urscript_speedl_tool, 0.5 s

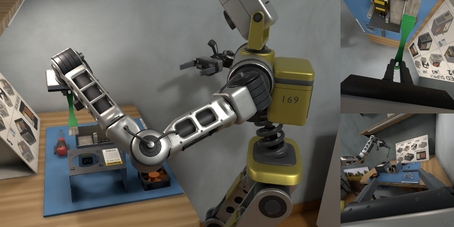R 99 404 1391, -77 7 -63, -63 4 77, 110. L -290 359 987, -23 61 76, -96 0 -29, 15. Base. Camera 612, 1 40 92, 100 -2 0

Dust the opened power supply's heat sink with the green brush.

speedl(in_tool([0.000, 0.000, 0.000, 0.00, 0.00, 0.00]), a=5) # right
rq_move(0) # right
speedl(in_tool([-0.017, -0.053, -0.013, 0.01, -0.70, 0.02]), a=5) # left
rq_move(255) # left
set_base([0.000, 0.000, 0.000])
